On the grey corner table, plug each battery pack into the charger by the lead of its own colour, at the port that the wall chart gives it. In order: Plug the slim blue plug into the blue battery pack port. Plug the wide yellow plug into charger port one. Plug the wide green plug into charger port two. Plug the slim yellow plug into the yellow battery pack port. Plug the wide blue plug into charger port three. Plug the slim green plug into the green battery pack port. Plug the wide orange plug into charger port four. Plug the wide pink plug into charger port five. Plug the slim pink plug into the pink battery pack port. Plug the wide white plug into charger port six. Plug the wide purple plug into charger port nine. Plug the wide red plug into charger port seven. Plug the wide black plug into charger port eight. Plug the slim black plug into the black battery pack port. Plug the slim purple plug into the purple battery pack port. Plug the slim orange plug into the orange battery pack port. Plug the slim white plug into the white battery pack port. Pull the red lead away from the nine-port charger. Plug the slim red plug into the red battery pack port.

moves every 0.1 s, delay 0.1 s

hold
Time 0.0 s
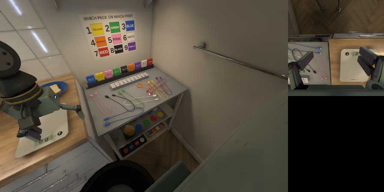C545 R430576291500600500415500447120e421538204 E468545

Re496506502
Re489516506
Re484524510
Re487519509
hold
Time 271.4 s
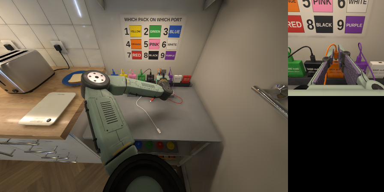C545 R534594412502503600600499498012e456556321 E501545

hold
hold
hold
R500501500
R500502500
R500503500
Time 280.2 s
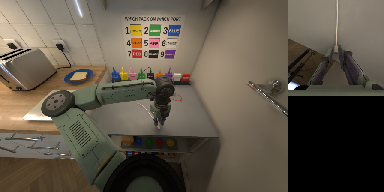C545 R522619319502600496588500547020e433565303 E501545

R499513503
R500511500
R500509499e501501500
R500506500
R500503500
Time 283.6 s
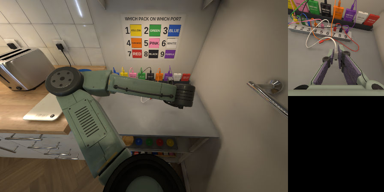C545 R537596353503565576599488507012e445546309 E501545

R512486534526505508500e517500514
R509489524521504507500
R507492513514502504500e511500508
R505494506508501502500e506506507
R503497500e501511506
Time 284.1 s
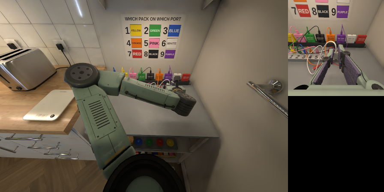C545 R543590367503534594600498497012e453546316 E501545

Re499512504
hold
hold
hold
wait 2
R500496500
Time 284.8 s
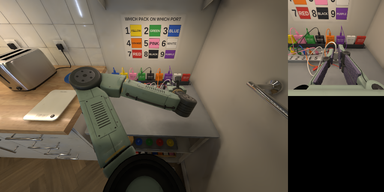C545 R543589366503533594600499497012e453550317 E501545

R502491501501500500500
R511488508504500500500
R521489517508500500500
R531491529509500500500
R535494536509500500500
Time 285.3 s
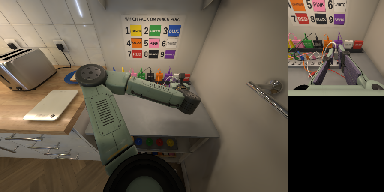C545 R551584373503525597600499497012e461549322 E501545

R536497541509500500500
R534499544508501500500
R530500548507501499500
R525501550507501499500
R519507551506501500500
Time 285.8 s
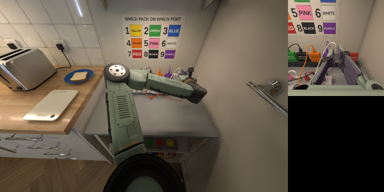C545 R566584394502513599600499498012e475553329 E501545

R515513551506501500500e521516509
R510517545505501500500e516515507
R505517535504501500500
R502515522
R501512511
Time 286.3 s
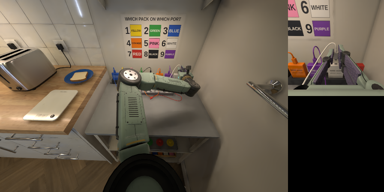C545 R572590416503504600600500497012e486560333 E501545

R500508504
R499505501
R499503500
hold
hold
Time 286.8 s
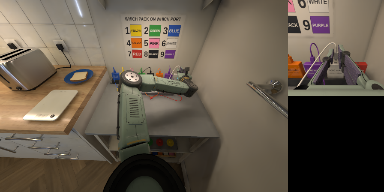C545 R572593418503504600600499497012e486563334 E501545

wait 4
R500502500
R500505500
R500506500
R500504500
R500502500
hold
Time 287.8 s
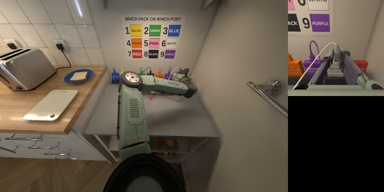C545 R572595418503504600600499497012e487565334 E501545

hold
hold
R500501500
R500502500
R500503500
R500503500
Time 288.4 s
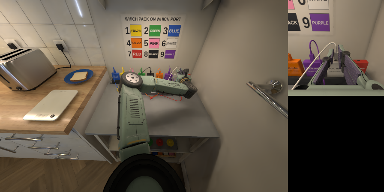C545 R572596418503504600600499497012e487565334 E501545

R500504500
R500505500
R500505500
hold
R500505500499500500500
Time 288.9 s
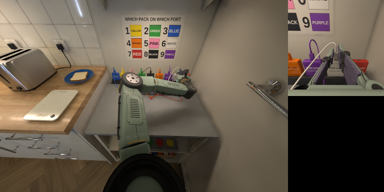C545 R572596418503503600600499497012e487566335 E501545

hold
hold
R500507500
R500509500
R500512500
R500513500
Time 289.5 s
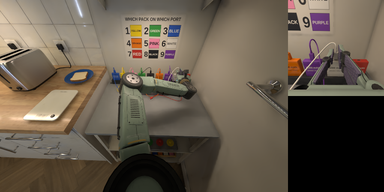C545 R572597418503502600600499497012e487566335 E501545

R500514501
R500512501498500500500
hold
hold
hold
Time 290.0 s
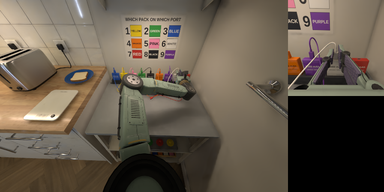C545 R572598418503501600600499497012e487568335 E501545

R500510501
R500507501
R500503501
R500501500
R500499500
hold
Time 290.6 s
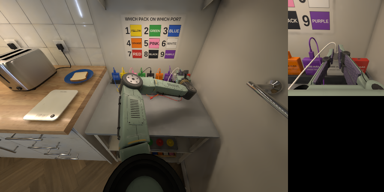C545 R572597418503503600600499497012e487567335 E501545

hold
hold
R500500500
R500501500500500500510
R500501500500500500505
hold
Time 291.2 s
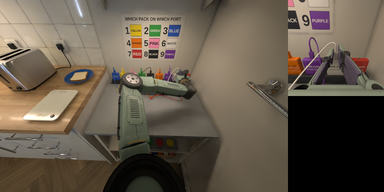C545 R572598418503504600600499497014e487566335 E501545

R500501500
hold
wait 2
R500499495
R500498488
R499496476
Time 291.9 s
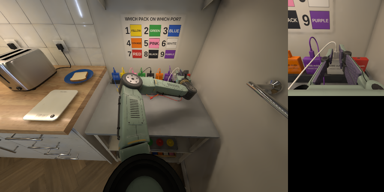C545 R572598416503504600600499497017e487567334 E501545

R497493466498500499497e492489497
R494489462487499495500
R491486465475497491497
R491487473466495487500
R492491480461492483500
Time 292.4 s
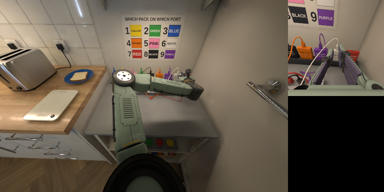C545 R568592399502532595599487502014e478560332 E501545

R492493484460488480500
R492493484461484478500
R490495484464478477500e507506503
R489498485466472478500
R489499486471468479500
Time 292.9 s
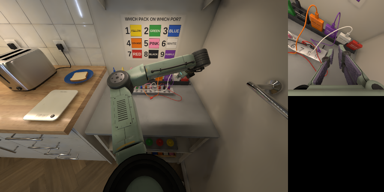C545 R563589391501582557581466548014e479563332 E501545

R488501486474463481500e509497502
R487501487477458483500e502480497
R487500488481455485500e497473494
R488501489485453487500e497480495
R488503490486451489500e497491497
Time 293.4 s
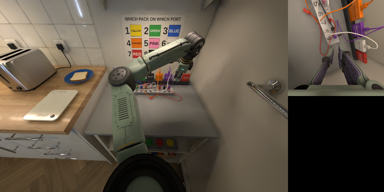C545 R558590385501597525524476594014e480558332 E501545

R489506492489451491500e496492497
R490509493491450493500e494491496
R490513494493449495500e494495497
R491515495494449496500e493502498
R491517496495448496500e493505499
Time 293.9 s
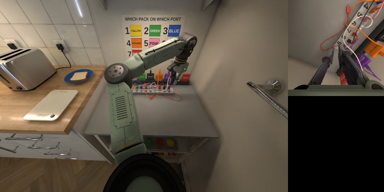C545 R552594381500600508439493579014e478553330 E501545

R492517496496448497500e493505499
R493517497497449498500e494503499
R495517497497448498500e494503499
R494517498498447499500e494503499
R495517498498447499500e495503499
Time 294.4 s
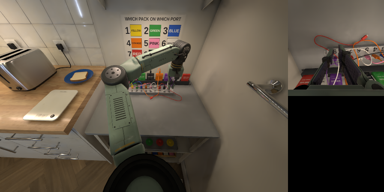C545 R549604379500600502400500491014e474556329 E501545

R496516498499448500500e496501499
R498514499499450500500e497501499
R499512499500457500500e498499499
R499511500500466499500
R499508500500479499500
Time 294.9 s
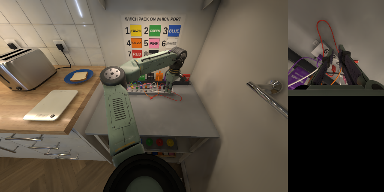C545 R547610378499600500433500425014e472556329 E501545

R499507500500487500500
R500505500500494500500
hold
R500501500
hold
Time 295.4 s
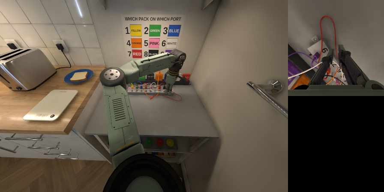C545 R547613378500600500447500415014e472557329 E501545

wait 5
R504508498500499500500
R508515496500498500500
R511520495500498500500
R510518495500498500500
R506516496e503504502
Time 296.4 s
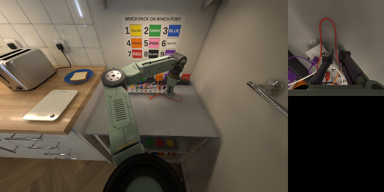C545 R550619377500600500449500414014e473560330 E501545

R503513499500499500500
R500511500
R500509500
R499506500
R500504500
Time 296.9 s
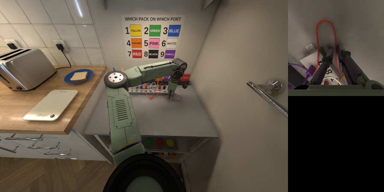C545 R551625376500600500450500413014e473562331 E501545

hold
hold
R500501500
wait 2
R500501500500500500493
R500501500500500500493
R500501500500500500493
R500501500500500500490
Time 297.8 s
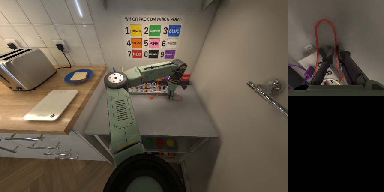C545 R551626376500600500450500413006e473563331 E501545

R500500500
hold
hold
hold
hold
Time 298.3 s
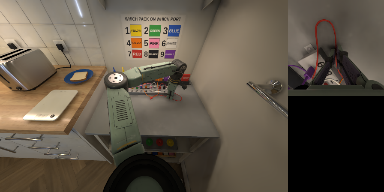C545 R551626376500600500450500413003e473563331 E501545

hold
R502497498
R506494495
R514494488500501500500
R521497479500502500500
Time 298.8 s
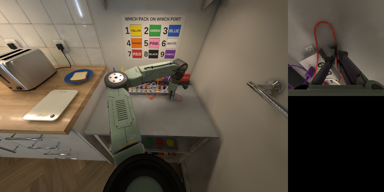C545 R554624374500600500450500413003e475562331 E501545

R525499468500502500500e509495502
R525500458500503500500e507494501
R519500450500503500500e501493499
R511501448499502500500e496496498
R503502453499502500500e492497497
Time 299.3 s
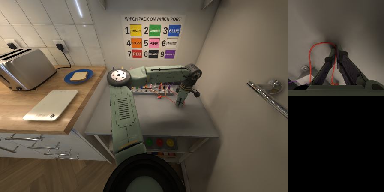C545 R564624353500600501446501416003e476559331 E501545

R498503460499502500500e491499497
R496502473e492498497
R497501484
R498501492
R499501495499501500500
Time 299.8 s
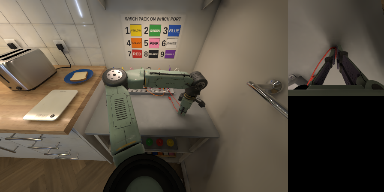C545 R563625340500600501445500417003e473558330 E501545

hold
hold
hold
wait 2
R500500500500500500510
hold
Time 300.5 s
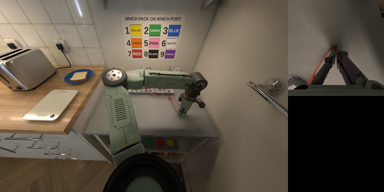C545 R563625339500600500444500417004e473558330 E501545

hold
hold
R500499500
R500492500
R500486500
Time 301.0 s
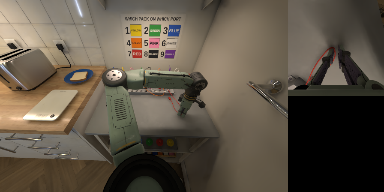C545 R563624339500600500444500417013e473558330 E501545

R500488500
hold
hold
hold
R500487500500500500506
R500473501
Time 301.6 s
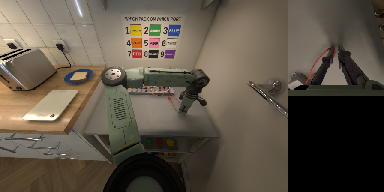C545 R563621339500600500444500417013e473556329 E501545

R499460504
R497456510500502500500e501479494
R492464525501510500500
R487479539501518501500
R484497547501524501500
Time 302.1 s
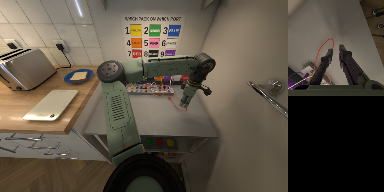C545 R561603344500600501440501420019e473549327 E501545

R484509548501526501500e499514504
R484518547502526501500e499515504
R485522544502525502500e500516504
R487521538502521502500e502514504
R491516529502516501500e502510503
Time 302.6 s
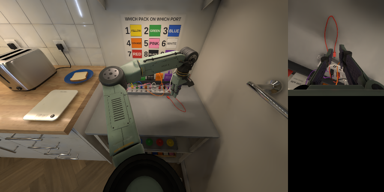C545 R553608369499600502410500457019e473558329 E501545

R494511519502511500500
R497508512501507500500
R498505506
R500503502
R500501500501501500500
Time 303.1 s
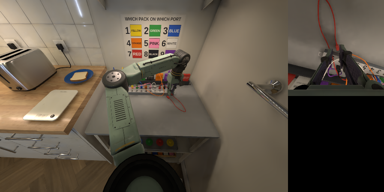C545 R550613377499600503405500470019e473560330 E501545

hold
hold
R499508499500493500500
R499515497500487500500
R499520497500484500500
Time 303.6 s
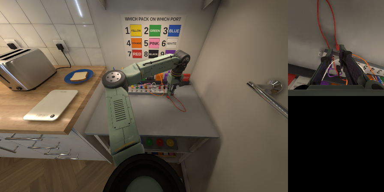C545 R550613377499600504405500468019e473561330 E501545

R500519497500485500500
R500516498500490500500
R500513499e499503500
R500511500
R500509500
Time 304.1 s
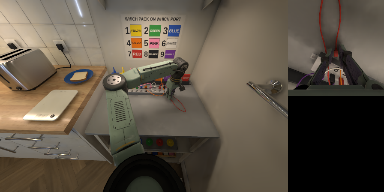C545 R550623376498600504414500450019e472565330 E501545

R500507500
R500504500
hold
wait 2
R500502500500500500481
hold
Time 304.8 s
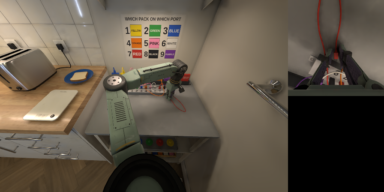C545 R550625376498600504414500450019e472566331 E501545

hold
hold
hold
hold
hold
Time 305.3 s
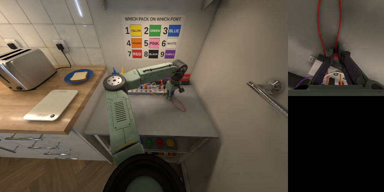C545 R550625376498600504414500450012e472566331 E501545

hold
R501496501
R501489501
R500476500
R500464499501502500500e503479498
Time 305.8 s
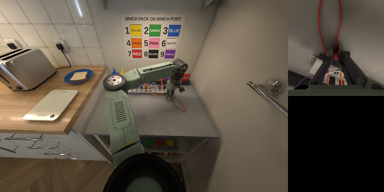C545 R550622376498600504414500450012e472564330 E501545

R502455501505513501500
R505453501509525503500
R508457502513535505500
R512464502516541507500e500478494
R514471503517543510500e501479494
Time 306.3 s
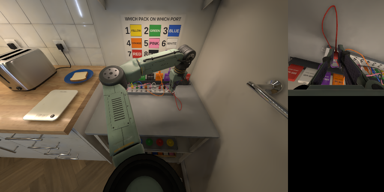C545 R553600376498598519401500486012e472552328 E501545

R516475503517542513500e503481495
R519477504517542516500e506482496
R521480505517542518500e509491500
R522484506517540521500e511498503
R522488508518538523500e512499503
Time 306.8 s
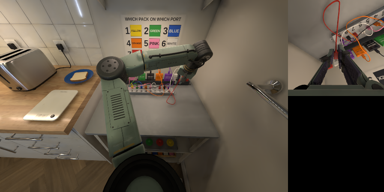C545 R562589378499587549421469553012e476546327 E501545

R523491510518537526500e514502505
R523493511518535528500e515501505
R523496513518533530500e517504506
R523498515519532532500e518506506
R523499516518529534500e519506506
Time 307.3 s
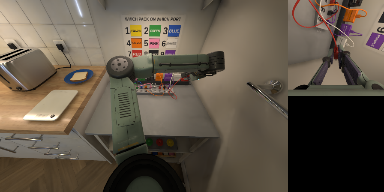C545 R574585384500567574488426566012e484547330 E501545

R522499519519527536500e519507506
R520499522519524538500e520500503
R518500525519521538500e519502503
R517501527519519539500e519505504
R515504530518516540500e519508504
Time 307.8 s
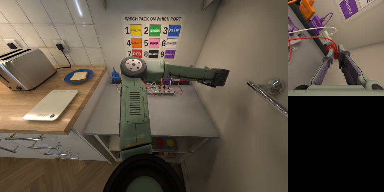C545 R584584395501539592562428530012e495549332 E501545

R512508533518513541500
R510511536518511541500
R507512536517508538500
R504513534515505533500e518514504
R501513524510503523500e509518505
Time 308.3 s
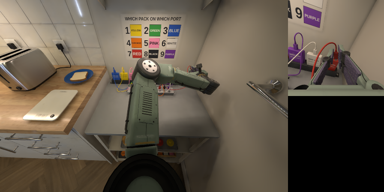C545 R590588412503511599599483499012e507551333 E501545

R499512513505501512500e504512503
R499508505502501505500
R499505501
hold
hold
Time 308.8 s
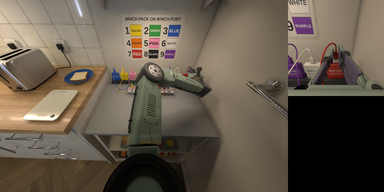C545 R590593417504504600600500496012e508555334 E501545

hold
hold
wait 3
R500503501
R500505501
R501506500
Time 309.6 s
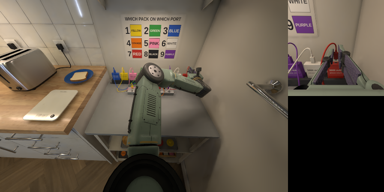C545 R590594417504504600600500496012e508555334 E501545

R500504500
R500502500
hold
R500500500
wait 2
R500501500
R500502500
R500503500
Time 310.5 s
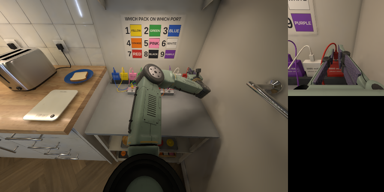C545 R590595417504504600600500496012e508556334 E501545

R500503500
R500504500
R500505500
hold
hold
